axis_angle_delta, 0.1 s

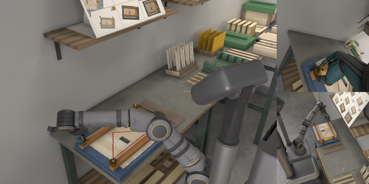R 494 204 61, 1 0 -100, 44 -90 1, 13, tips 5 22 103, 15 57 106, 6 38 53. Base. Camera -221 674 807, 56 -64 -53, -75 -66 -1

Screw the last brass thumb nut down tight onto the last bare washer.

position: -0.1 0.0 0.2; rotation: -0.02 0.00 1.00 3.5; gripper: 1.5; thumb: 0.0 -0.1 0.0; index: 0.0 0.1 0.0; middle: 0.0 0.0 0.0
base: 0.0 0.0 0.0
